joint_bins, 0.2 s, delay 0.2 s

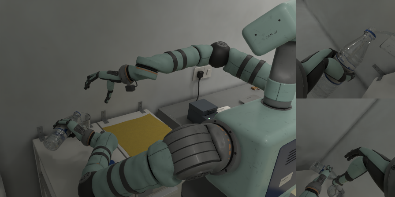R joints 108 11 -79 78 -151 58 -117, 482 263 311, 30 34 -89, 71 54 44, 71, tips 12 -2 105, 18 81 105, 3 80 106. L joints 36 37 -46 78 102 94 -103, 620 363 103, 69 55 -48, -33 -36 -87, 34, tips 14 -17 104, 17 -67 105, 2 -60 107. Torso joints 324. Camera -254 575 708, 72 -52 -46, -55 -83 7

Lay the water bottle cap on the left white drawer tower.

128 128 128 128 128 128 128 223 128 128 128 128 128 128 128 128 128 128 128 128 128 128 128 127 61 128 128 128 128 128 128 128 128 128 128
